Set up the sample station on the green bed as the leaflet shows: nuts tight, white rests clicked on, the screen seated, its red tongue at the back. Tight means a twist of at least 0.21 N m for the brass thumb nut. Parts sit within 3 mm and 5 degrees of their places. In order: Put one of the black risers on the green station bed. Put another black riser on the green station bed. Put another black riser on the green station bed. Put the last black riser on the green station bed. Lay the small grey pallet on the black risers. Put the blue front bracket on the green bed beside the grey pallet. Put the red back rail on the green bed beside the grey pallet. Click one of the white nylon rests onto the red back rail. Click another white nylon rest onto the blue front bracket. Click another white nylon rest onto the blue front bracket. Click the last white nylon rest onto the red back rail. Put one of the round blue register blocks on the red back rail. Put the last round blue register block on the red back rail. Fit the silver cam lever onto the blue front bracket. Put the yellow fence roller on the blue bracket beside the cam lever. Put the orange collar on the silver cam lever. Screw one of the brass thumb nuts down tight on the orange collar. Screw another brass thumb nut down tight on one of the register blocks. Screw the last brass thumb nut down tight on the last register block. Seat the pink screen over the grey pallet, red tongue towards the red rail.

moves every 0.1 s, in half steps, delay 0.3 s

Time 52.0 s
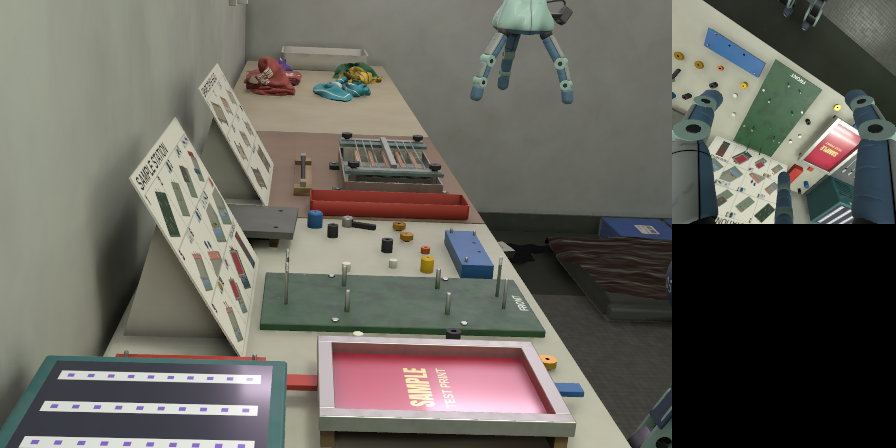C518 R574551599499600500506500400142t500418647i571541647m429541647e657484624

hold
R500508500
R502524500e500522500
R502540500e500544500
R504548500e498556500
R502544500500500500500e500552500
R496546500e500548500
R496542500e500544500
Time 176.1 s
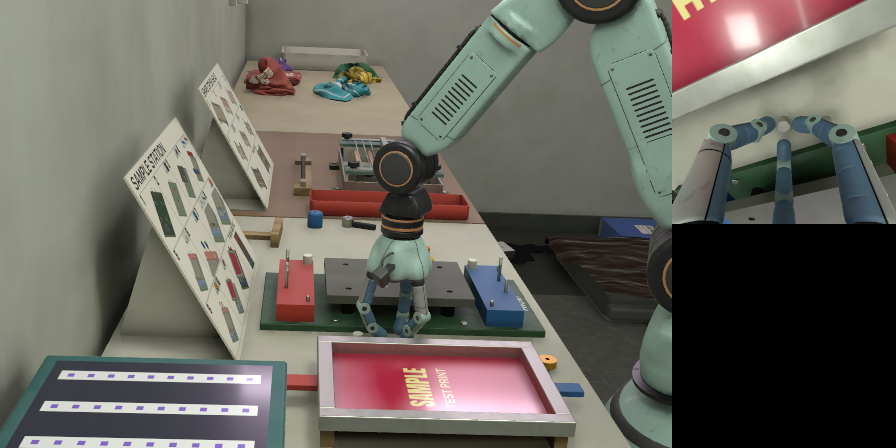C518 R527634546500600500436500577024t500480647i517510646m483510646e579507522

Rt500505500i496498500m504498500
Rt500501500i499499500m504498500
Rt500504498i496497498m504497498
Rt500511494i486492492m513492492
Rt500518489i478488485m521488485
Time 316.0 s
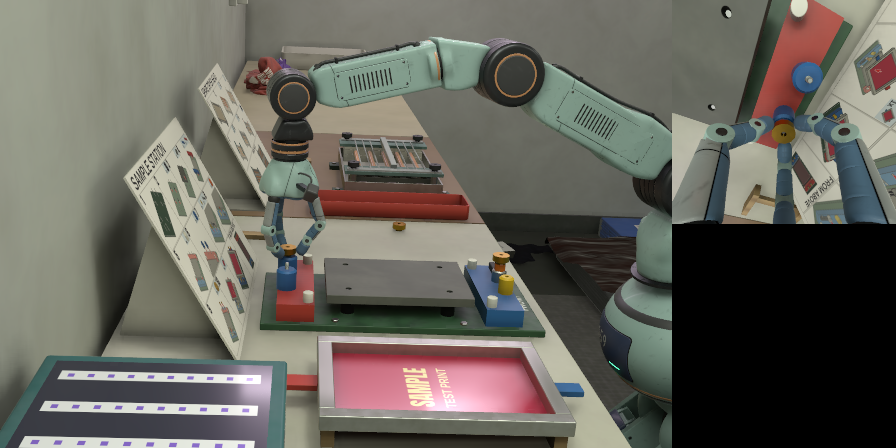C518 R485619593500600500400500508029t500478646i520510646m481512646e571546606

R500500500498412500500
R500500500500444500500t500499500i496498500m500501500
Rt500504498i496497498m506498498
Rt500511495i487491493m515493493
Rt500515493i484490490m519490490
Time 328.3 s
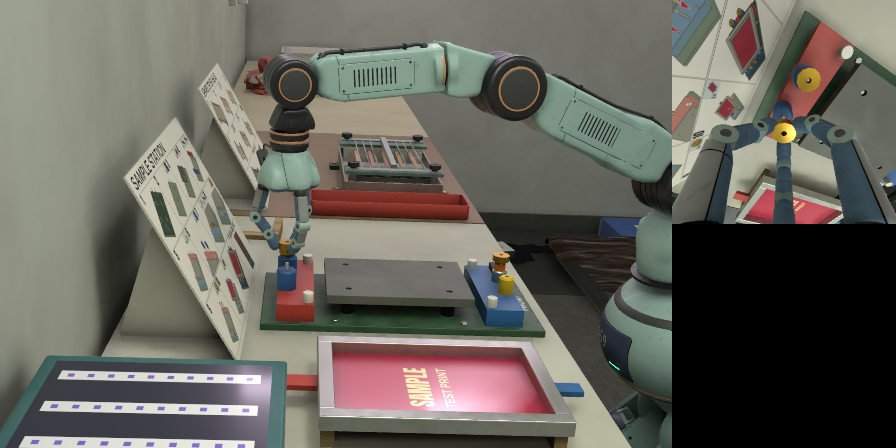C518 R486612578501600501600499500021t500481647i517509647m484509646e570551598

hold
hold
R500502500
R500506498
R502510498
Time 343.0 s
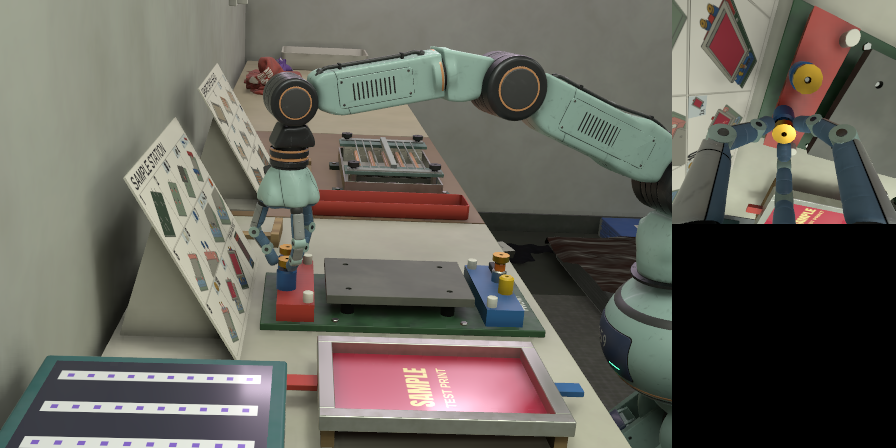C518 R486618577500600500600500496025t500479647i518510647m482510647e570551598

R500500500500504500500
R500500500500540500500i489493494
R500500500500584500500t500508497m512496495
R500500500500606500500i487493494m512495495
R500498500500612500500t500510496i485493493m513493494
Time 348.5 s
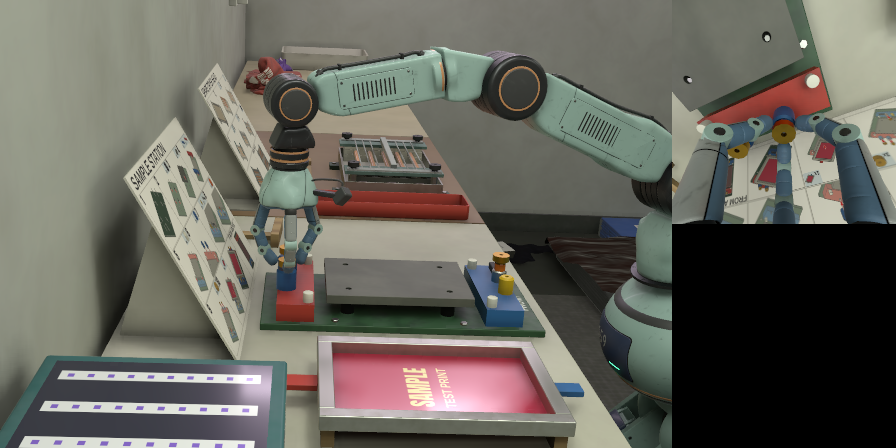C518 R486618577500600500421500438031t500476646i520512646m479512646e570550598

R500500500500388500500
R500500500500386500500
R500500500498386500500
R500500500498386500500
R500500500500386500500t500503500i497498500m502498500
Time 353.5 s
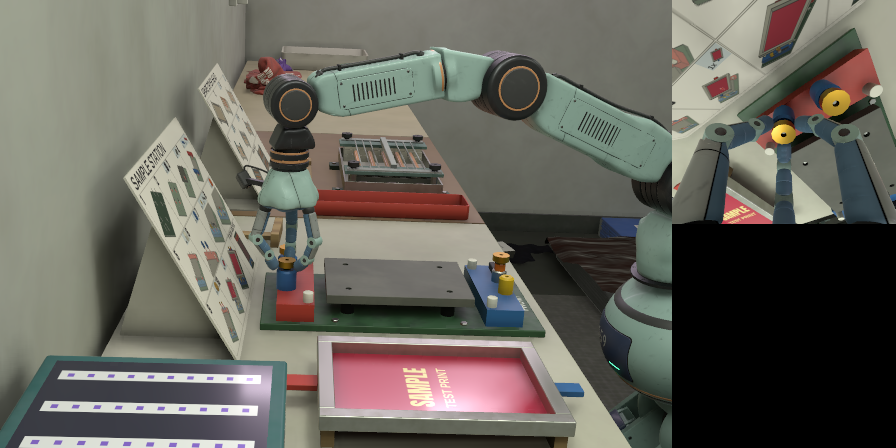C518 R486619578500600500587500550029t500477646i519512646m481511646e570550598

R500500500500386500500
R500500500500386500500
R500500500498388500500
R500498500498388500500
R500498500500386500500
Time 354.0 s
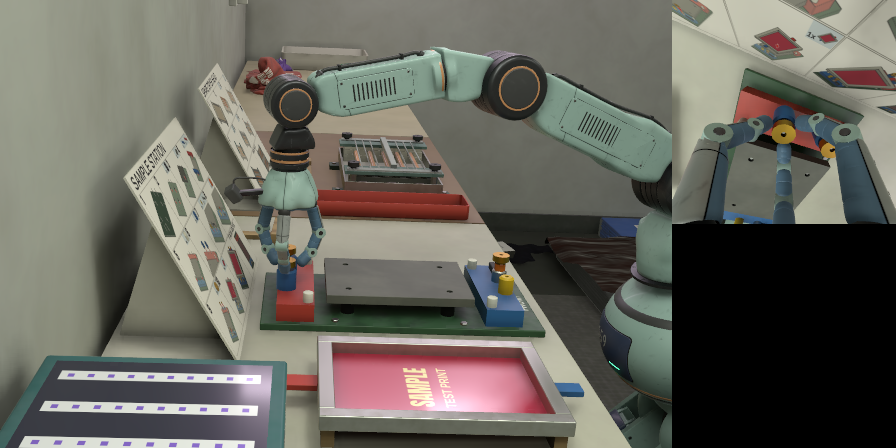C518 R486619578500600500511500599031t500476646i520512646m480512646e570550598

R500500500500386500500
R500502500498388498500
R500500500498386498500
R498500500500388500500
R500500500500388500500
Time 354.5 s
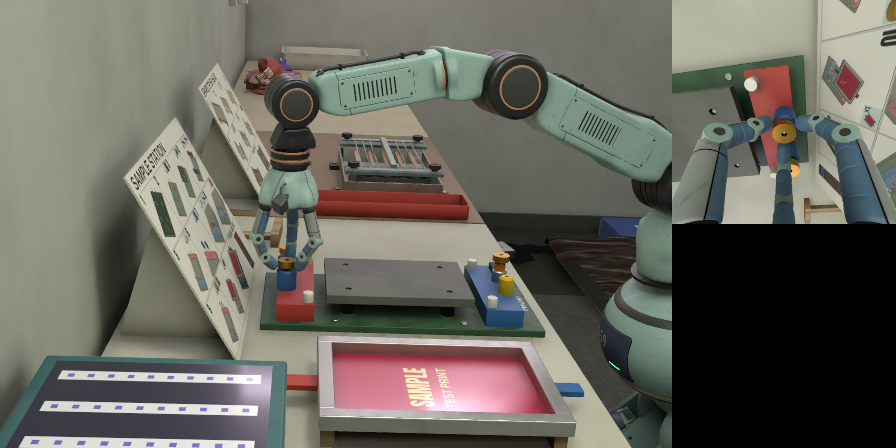C518 R486618577500600500413500549031t500476646i520512646m480512646e570550598

R500500500500386500500
R500500500498386500500
R500500500498386500500
R500500500500386500500
R500498500500388500500
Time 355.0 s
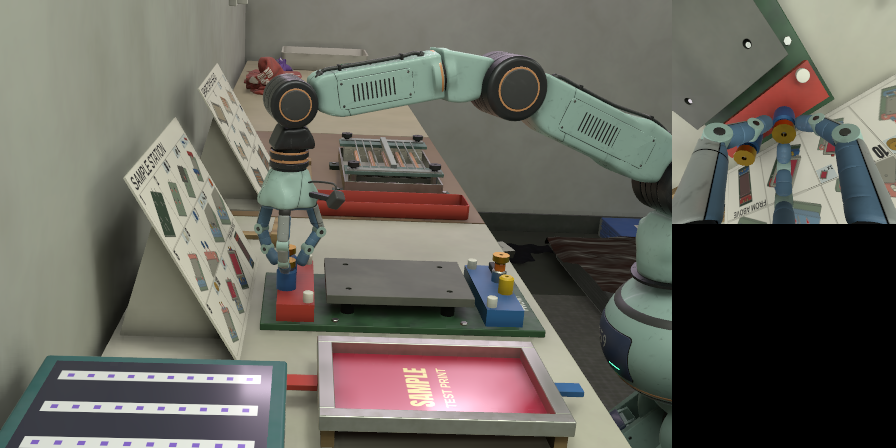C518 R486619577500600500409500458031t500476646i520512646m480512646e570551598

R500500500500384500500
R500500500500384500500
R500500500500386500500
R500500500500388498500
R500500500500388498500
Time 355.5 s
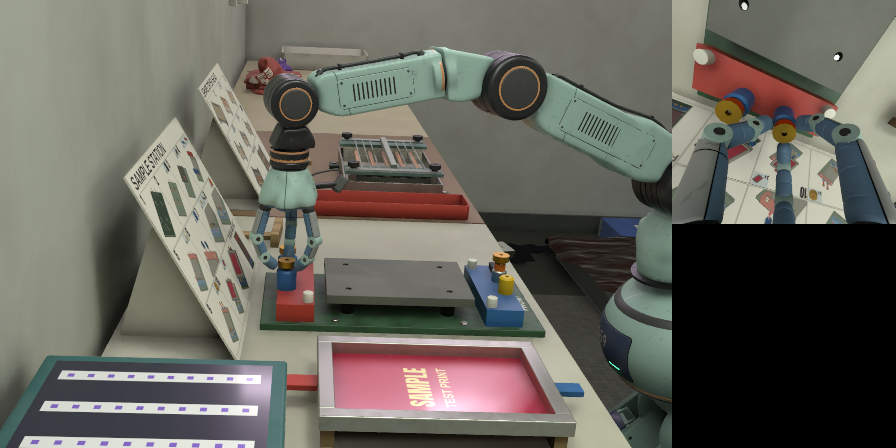C518 R486618578500600500504500400031t500476646i520512646m480512646e570550598

R500500500498386500500t500503500i497498500m502499500
R500498500498386500500t500504500i496498500m503498500
R500498500498388500500t500504500i496498500
R500500500500424500500t500504500i496498500m503498500
R500500500500470500500t500499500i500499500m504498500
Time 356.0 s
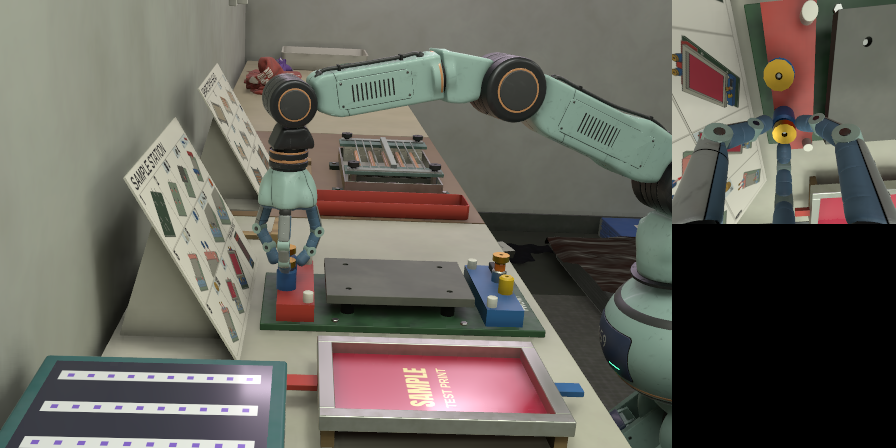C518 R486618577500600500589500455030t500477646i520512646m480512646e570551598

Rt500502499i497498498m503499499
Rt500507497i491494495m509496496
R500502500500504500500t500510496i488493494m511495494
R500500500500536500500
R500500500500578500500
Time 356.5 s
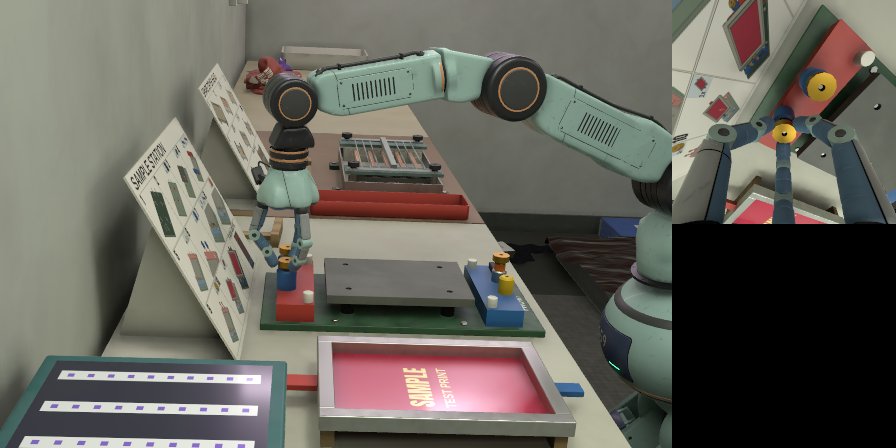C518 R486618577500600500600500510024t500479647i517510647m482509647e570551598

R500500500502604500500t500509496i487493494m511495495
R500500500502608500500t500510496i486493493m512493494
R502500500502608500500t500511495i484492492m514492493
R502500500500608500500i483492491
R500500500500608500500t500512495
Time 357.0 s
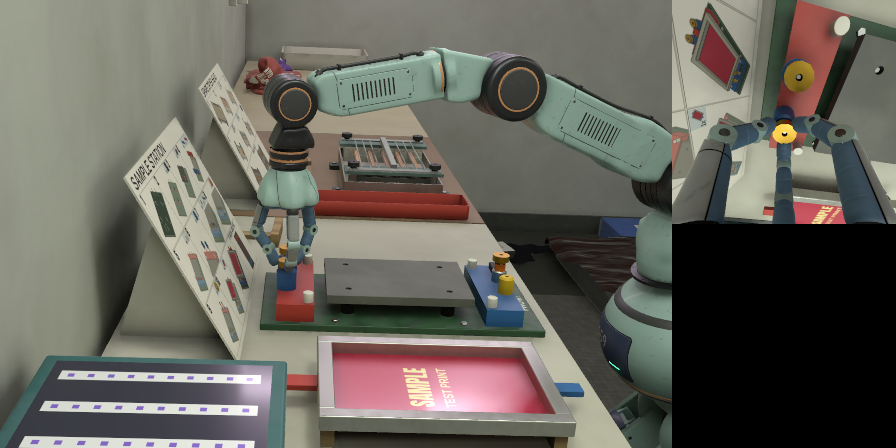C518 R486618577500600500593500462022t500481646i517509646m484509646e570551598

R500500500502606500500
R500500500502608500500
R500500498502608500500
R500500500500608500500
R500500500500608502500
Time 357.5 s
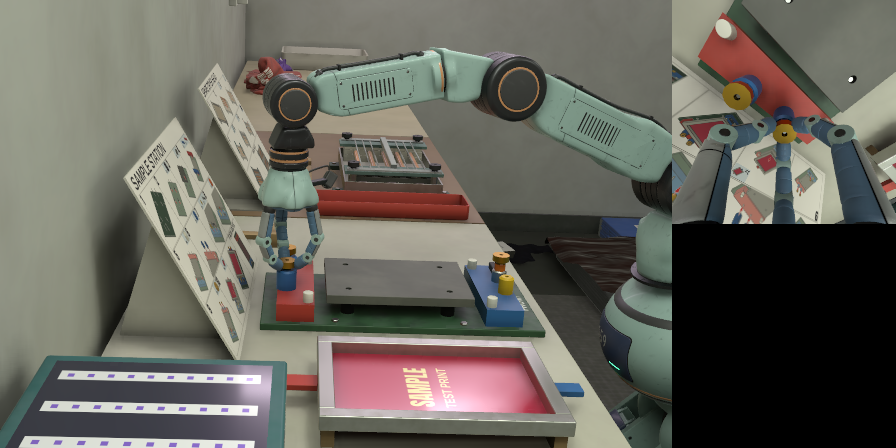C518 R486618578500600500517500401021t500481646i516509646m484509646e570551598

R500500500502606502500
R500500498502608500500t500510495i486493493m512493494
R498500498500608500500t500504498i494497497m505497497
R498500500500604500500t500499500i501500500m499500500
R500500500500570500500t500498500i502502500m498502500
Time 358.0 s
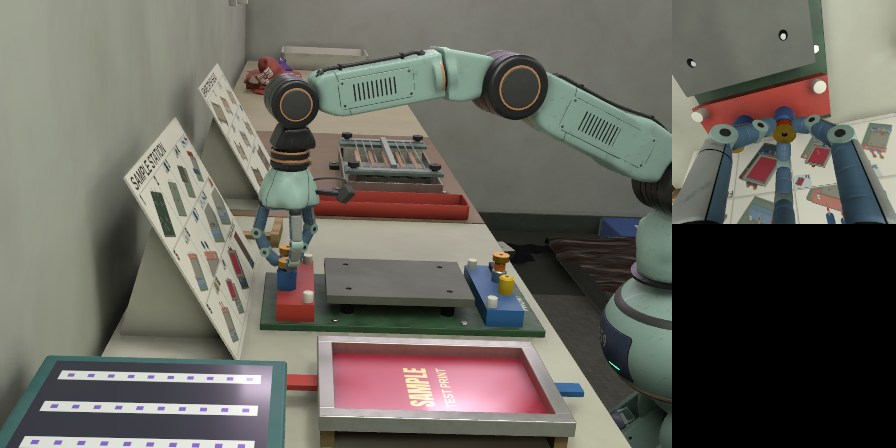C518 R486618578500600501426500433021t500481646i516509646m484509646e570550598

R500500500500530500500t500498500i502502500m497502500
Rm498501500
Rt500499500i501501500m499500500
R500500500500496500500t500499500i501501500m499500500
R500500500500468500500t500499500i501501500m499501500
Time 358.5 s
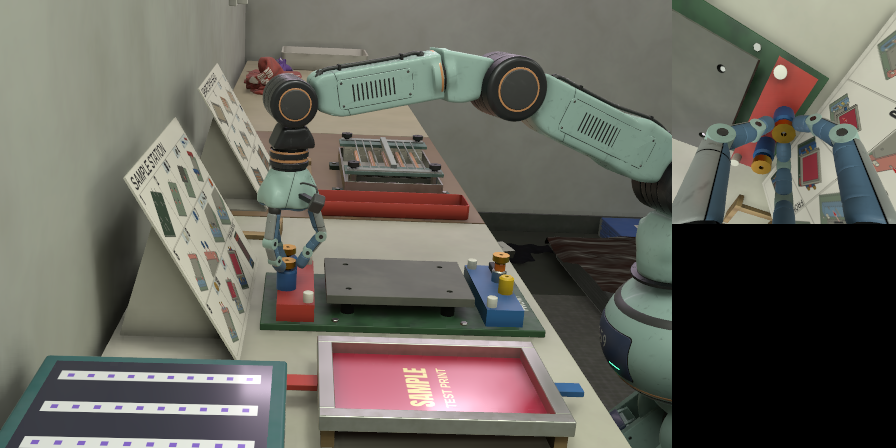C518 R486618577500600500400500500026t500478646i518510646m482510646e570551598

R500502500500432500500t500503500i497499500m502500501
R500502500500412500500t500505500m503499501
R500500500498410500500i496498500
R500500500498440500500t500499500i499499500m504497500
R500500500500474500500t500499500i501500500m505497500
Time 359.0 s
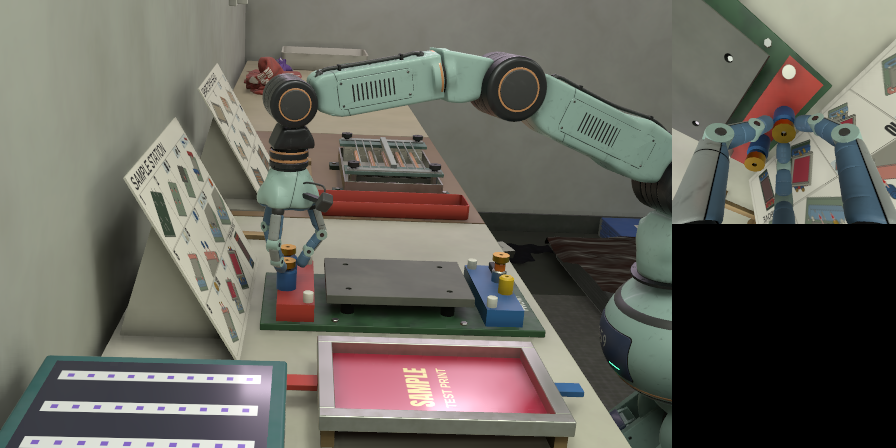C518 R486619577500600500403500475029t500478646i519511646m480511646e570551598

Rt500504498i496497498m504498498
Rt500512496i487492494m513493493
R500500500500502500500t500516493i482489490m518490489
R500500500500516500500
R500500500500534502500
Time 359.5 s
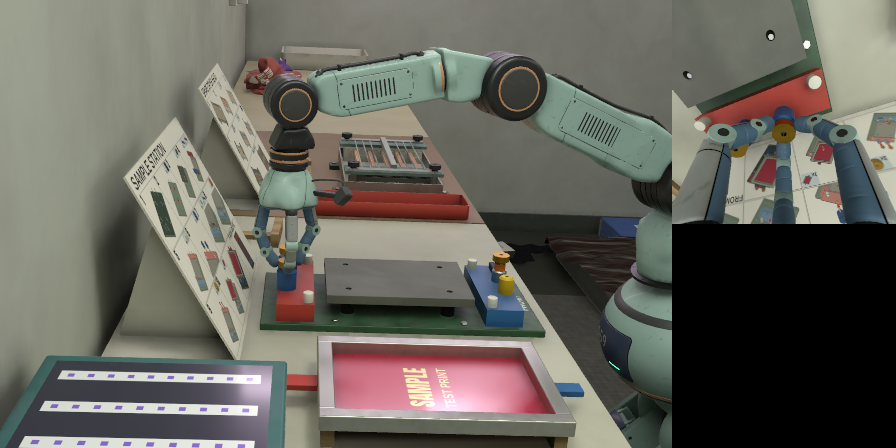C518 R486619577500600500424500435024t500479647i518511647m483509648e570551598

R500498500500542502500
R500498500500544500500m515489491
R500498500500546500500
R500498500500546500500
R500498500500546500500
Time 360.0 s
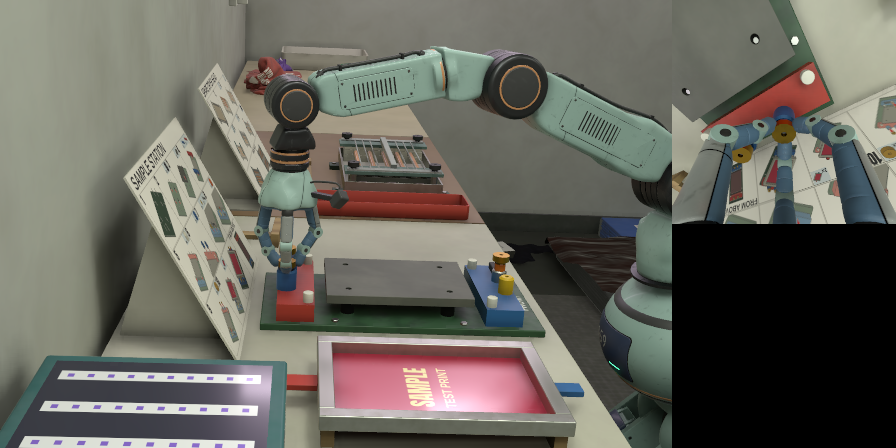C518 R486619578499600500412500452021t500481646i517510646m485510646e570550598

R500498500500546500500i482492491m514488491
R502498498500546500500t500515493i481492490m515487490
R500498498500546500500t500517492i478491488m517486488
R500498498500544500500t500518491i476489486m519484486
R500498500500544500500t500519490i475489485m520483485
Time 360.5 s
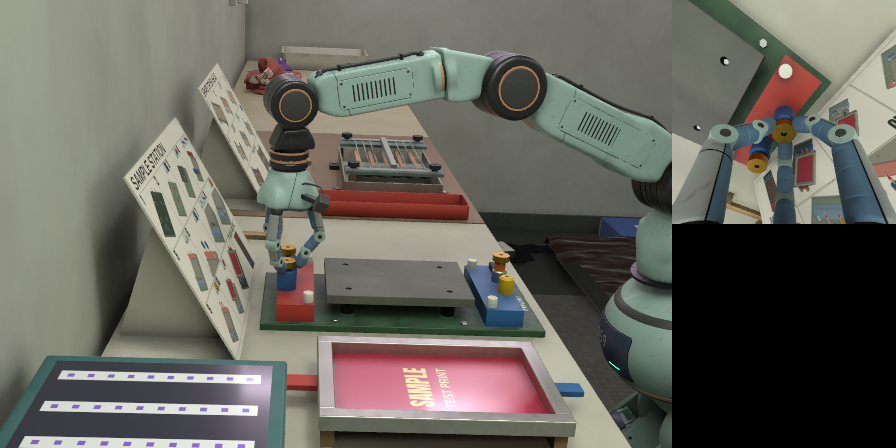C518 R486619578500600500400500493021t500481646i517509646m486510646e570550598

R500498498500546502500
R500498498500548502500i475490485m519482486
R500498498500546500500
R500498498500544500500
R500498498500536500500i474492485m517480486
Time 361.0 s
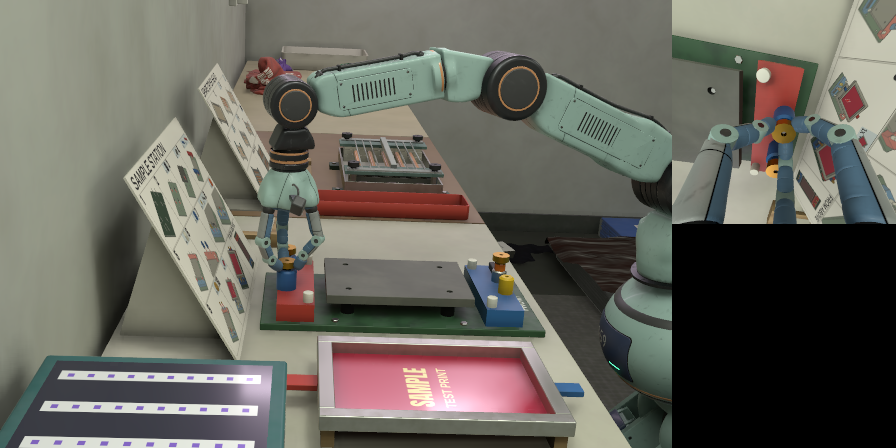C518 R486619578500600500406500535020t500482646i517508646m486511646e570550598

R500498498500524500500
R500498498500518500500t500519490i473494485m516477486
R500498498500516500500
R500498498500516500500
R500498498500516500500i473495486m515476486
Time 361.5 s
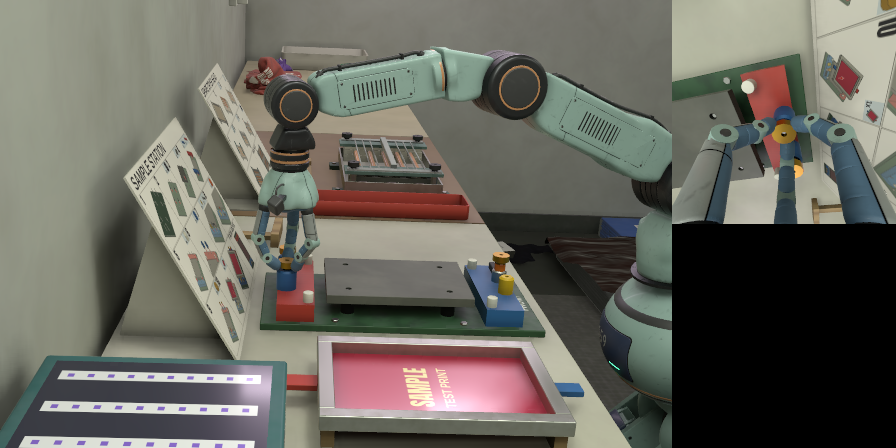C518 R486619578500600500424500565020t500482646i517507646m487512646e570550598

R500498498500516502500
R500500500500498500500i473496486m514475486
hold
hold
Rt501520490m514475486
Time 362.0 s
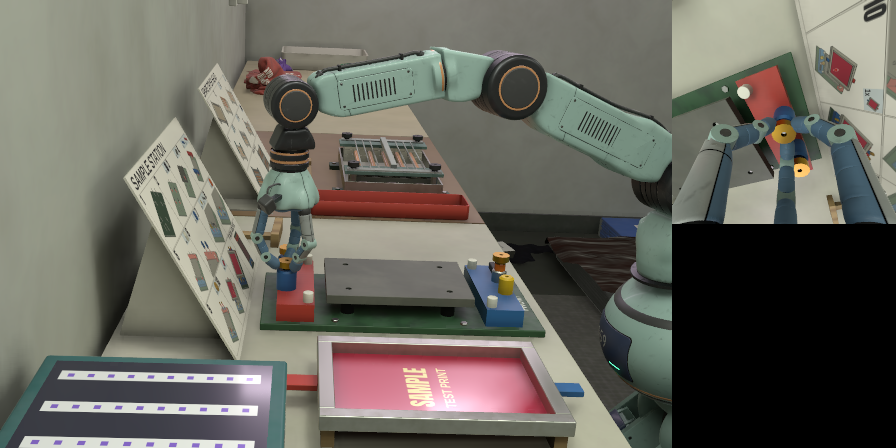C518 R486619578500600500433500574020t500482646i516508646m487512646e570550598

hold
Rt500515493i482493491m514482489
Rt500505498i493498498m504494498
Rt500499500i501500500m499501500
Rt500497500i502502500m497501500
Rt500495500i504503500m495502500
Rt500494500i505503500m492501500
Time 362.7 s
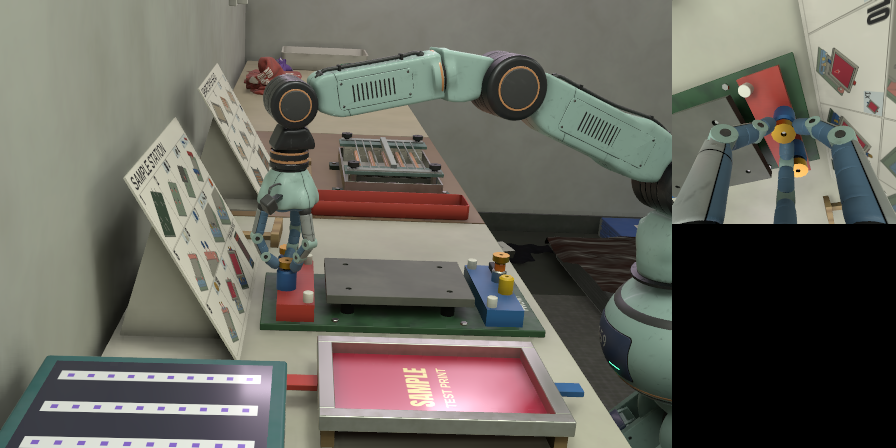C518 R486619578500600500430500572021t500481646i515511646m487512646e570550598

Ri505502500m492500500
Rt500498500i503500500m495499500
Rm498499500
hold
hold
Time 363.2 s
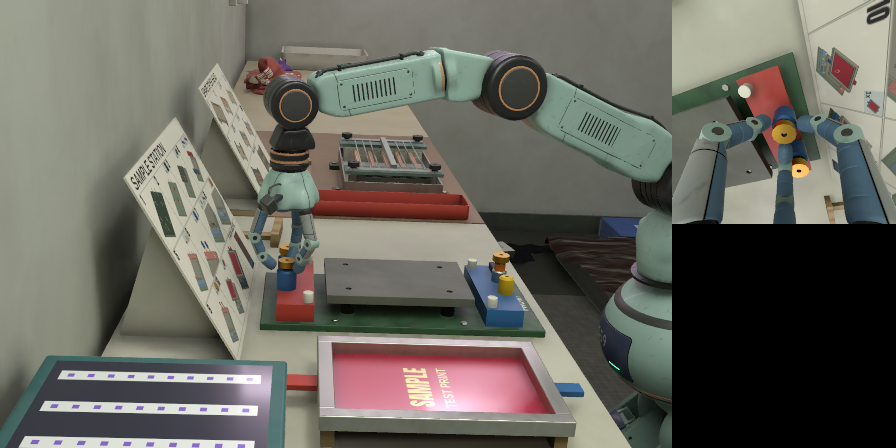C518 R486619578500600500431500572035t500474647i521514646m478514646e570550598

R509482491500488502500t500492500i507504500m493504500
R522466478502470502500
R542468457504444504500i507503500
R558484441505424508500
R567490432503414510500
R569492430501408510500
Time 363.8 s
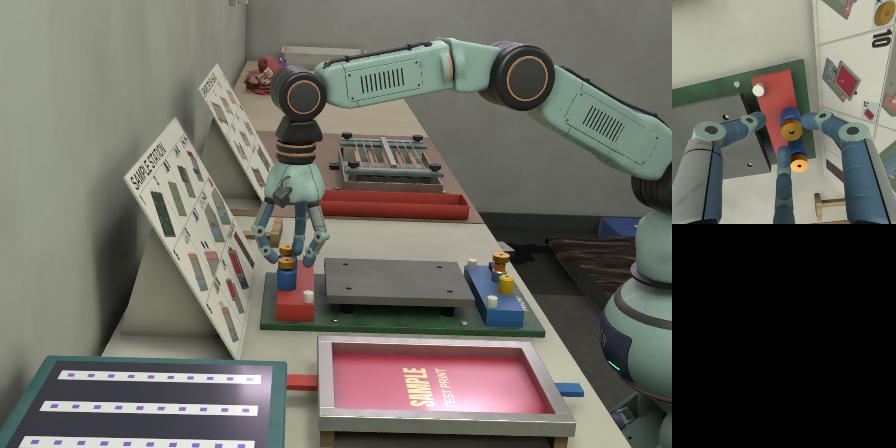C518 R488615575499600500424499565046t500468647i526516646m473515646e572546597

R567496432499410508500
R565500435499410508500
R565500435497410508500
R567502432495410507500
R567504432493410507500
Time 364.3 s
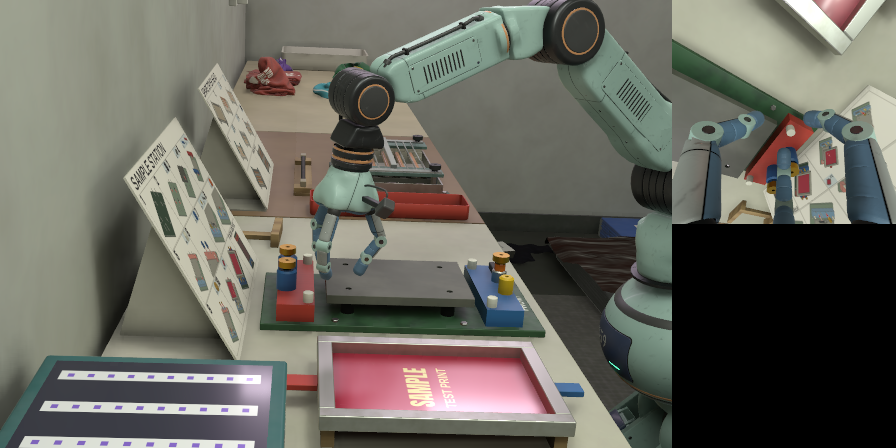C518 R507613556489599498402489483052t500466647i530517646m470517646e587528593

R565506435490410505500
R563508435490410503500
R561512435490412503500
R554518442490422501500
R543522455492438499500
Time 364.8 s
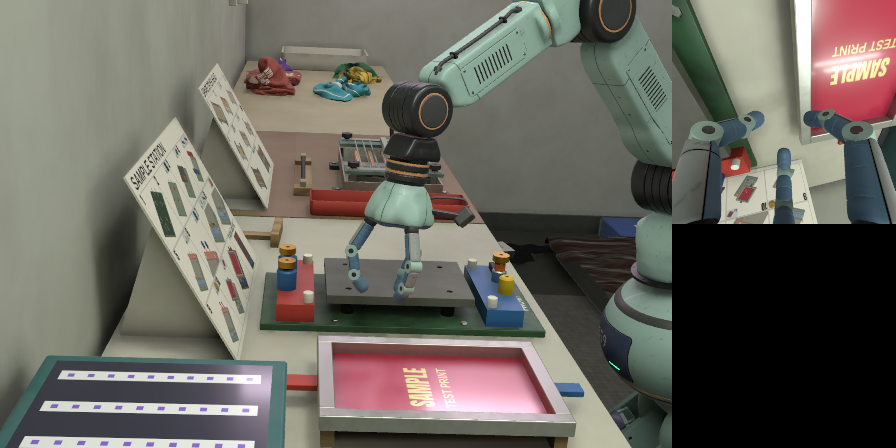C518 R523613539489598485442481420052t500466647i530517646m470517646e597519592

R525524473496462500500
R509524491498486500500
R502516500
R500506500
hold
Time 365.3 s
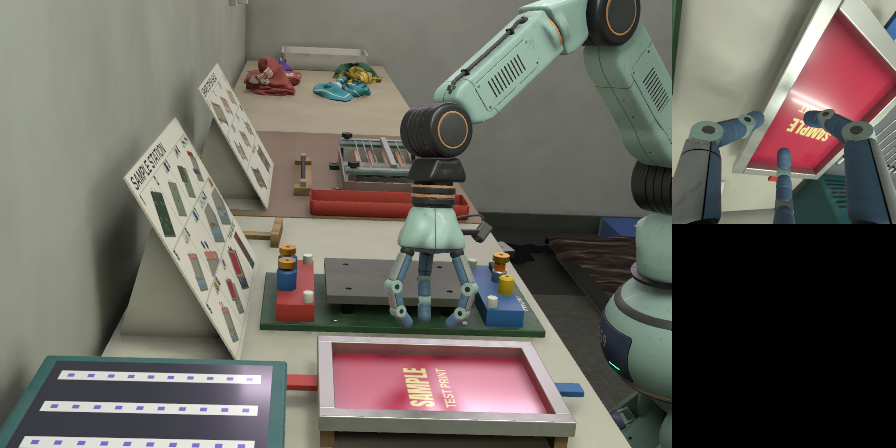C518 R536618525500597475500475403052t500466647i530517646m470517646e598520588

hold
hold
R500512502
R500524502500498500500
R498528502
R498528502
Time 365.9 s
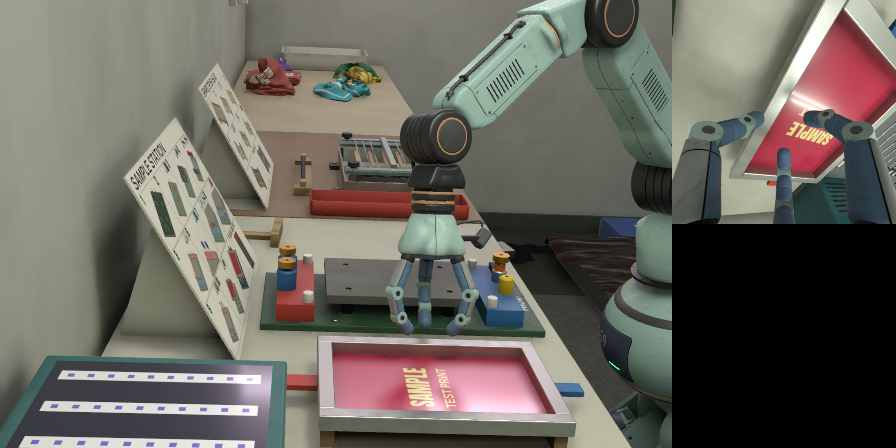C518 R536621525500597474501474403052t500466647i530517646m470517646e597521588

R500524502
R500518500t500505500i496498500m504498500
R500512500
R500508500t500505500i496498500m504498500
Rt500505500i496498500m504498500
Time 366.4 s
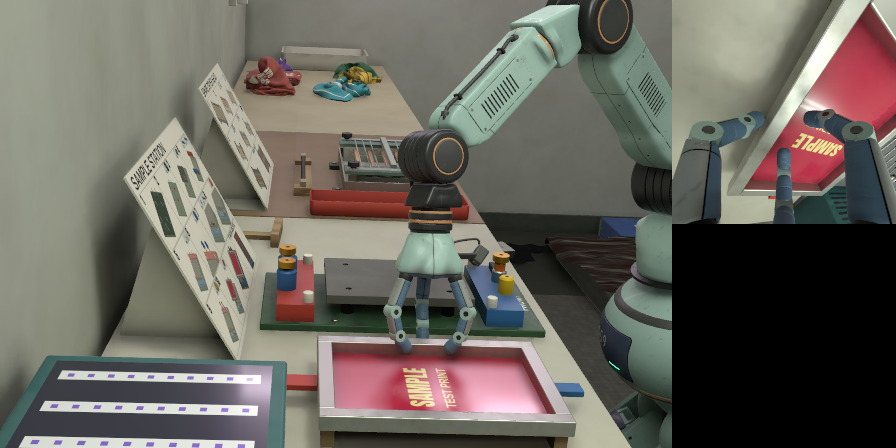C518 R536628525501597474502474403052t500466647i530517646m470517646e595523587

Rt500501500i496498500m504498500
Rt500499500i496498500m504498500
Rt500499500i496498500m504498500
Ri496498500m504497500
Ri496498500m504497500
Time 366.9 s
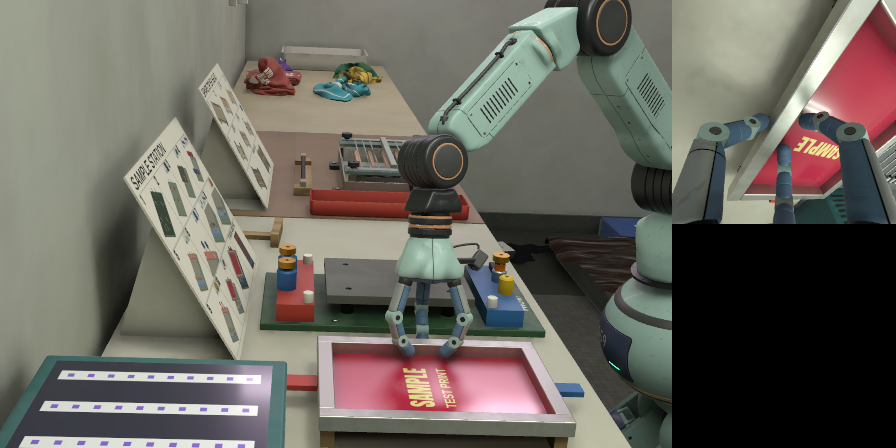C518 R536629525500597474502474403039t500471647i524513646m476514646e595524586

Ri496498500m504497500
Ri496498500m504498500
Ri496498500m504498500
Ri496498500m504498500
Ri496498500m504498500
